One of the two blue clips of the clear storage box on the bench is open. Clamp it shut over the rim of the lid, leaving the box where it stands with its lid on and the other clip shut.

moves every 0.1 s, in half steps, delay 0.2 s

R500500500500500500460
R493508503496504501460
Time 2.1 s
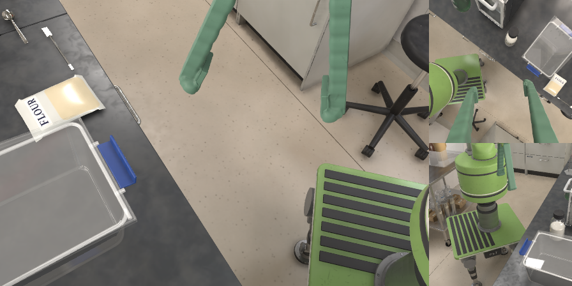C558 R517581318500600500403500522140e599452296

R481520507491510507460
R468532514486516510500
R459540516482520514500
R455546520482522516460
R455546520479524517460
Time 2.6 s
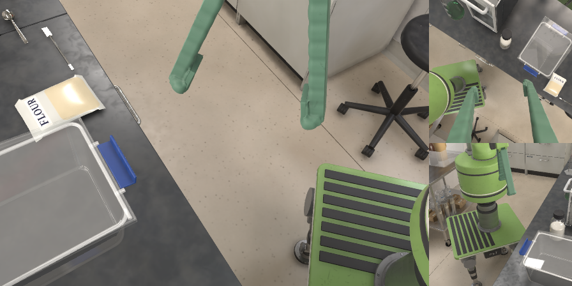C558 R512586320495600492405497531134e596454299

R455546518479524517460
R455546520479524517460
R453546519479524517460
R453546519479524517460
R455546520481524518460
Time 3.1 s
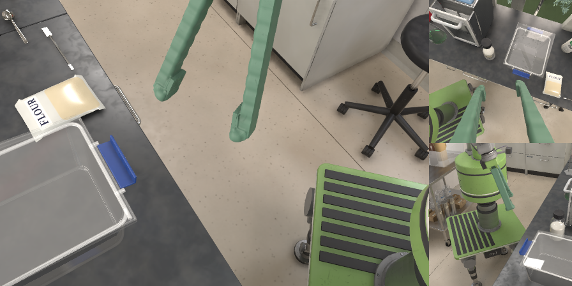C558 R498601326475593474417493555086e585463313

R455546520482524516460
R455546518480524515460
R453546519479524517460
R452544521479524517460
R455544520481524518460
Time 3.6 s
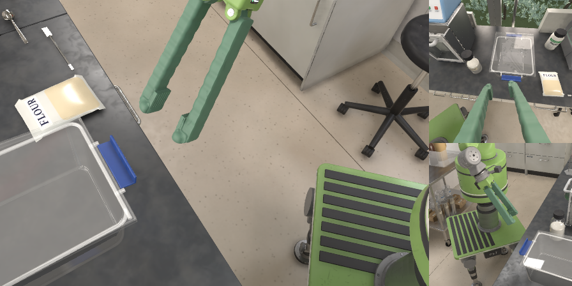C558 R486612331459584465430495571046e578471323

R459540518484522516500
R467532516486518514500
R478520509491512509500
hold
R498500500500502502500
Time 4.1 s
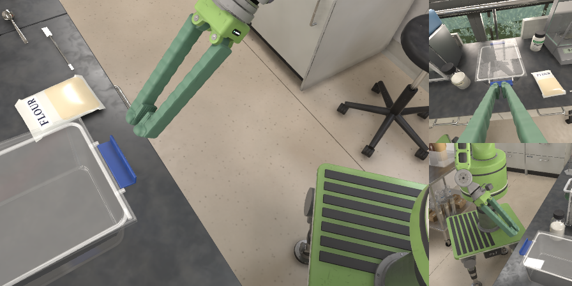C558 R475623336441571462446500584000e569486335

hold
hold
R500516498
R500540498
R496564497
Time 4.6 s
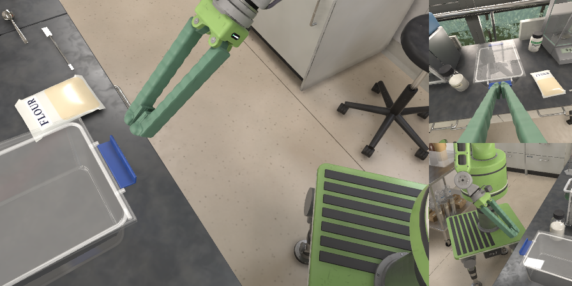C558 R475624336440571462447500585000e569486335

R493580495
R489582492
R485576490
R482560487
R476542484
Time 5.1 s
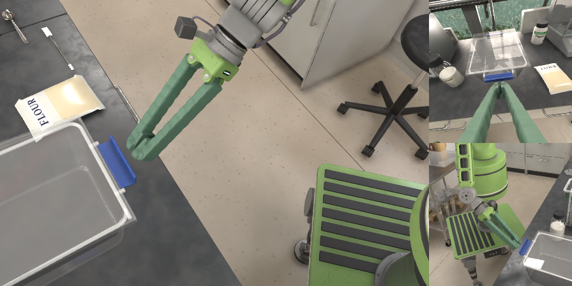C558 R473643335441571462446501584000e562499339

R476520486
R481502489
R489484494
R498474498
R502468500
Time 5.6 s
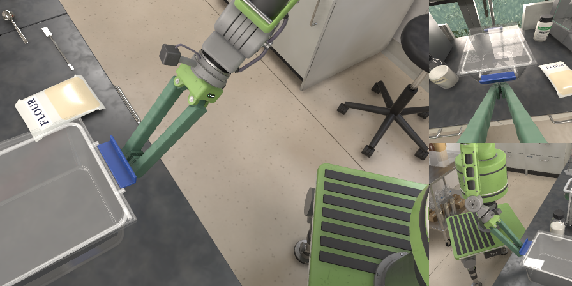C558 R467650331440571462446500584000e556508338

R500466500
R498464498
R496468497
R492472497
R493478495
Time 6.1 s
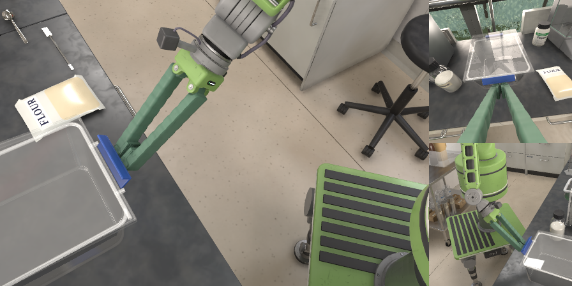C558 R467641331440571463447500585000e559501336

R493484495
R494490497
hold
hold
R502498500500500500540
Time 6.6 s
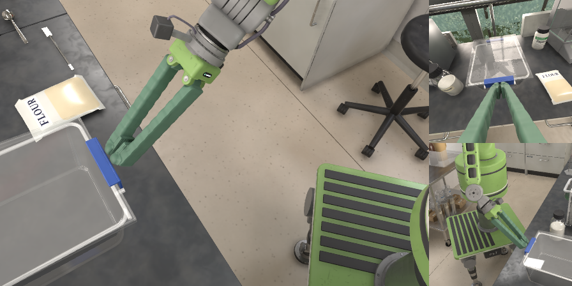C558 R466637330440571462447500585000e560497334

R509486505500500500540
R518472513500500500540
R531454521500500500540
R543444526500500500540
R547436527500500500540
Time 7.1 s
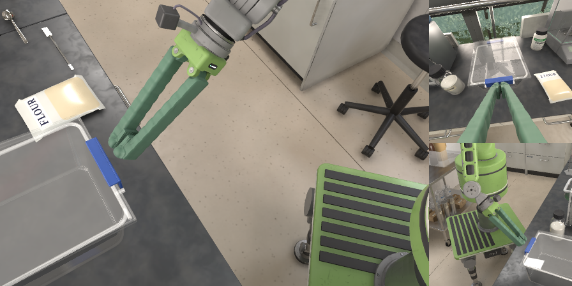C558 R468632332440571463447500585001e562494334

R545436527498498500540
R537442524498498498540
R530456518500500498540
R517476510500498500540
R504492503498498500540
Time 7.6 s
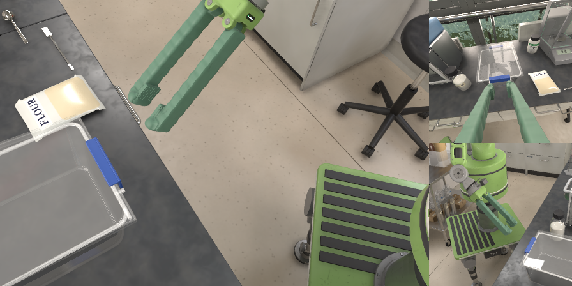C558 R480616339440571463447500585043e574481334

R498500500498500498540
R500502498500500500540
R500500498500500500540
R500500502500500500540
R500500502500500500540
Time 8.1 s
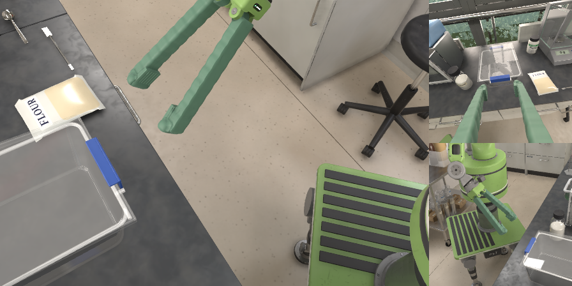C558 R481614340440571462447500585088e577479334

R500500500500500500539
hold
hold
hold
hold
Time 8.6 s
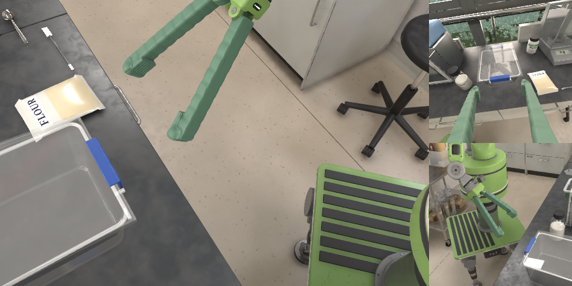C558 R481614340440571462447500585133e577479334

hold
hold
hold
hold
hold
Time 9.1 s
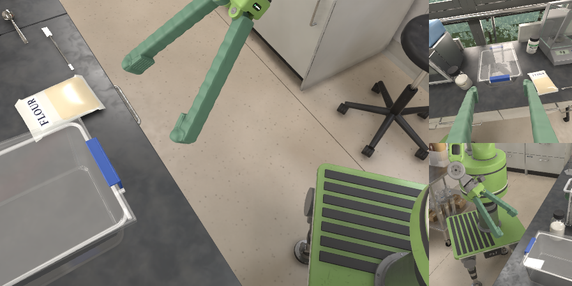C558 R481614340440571462447500585140e577479334

hold
hold
hold
hold
hold
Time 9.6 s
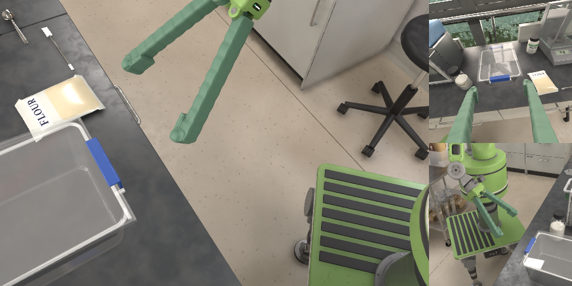C558 R481614340440571462447500585140e577479334

done
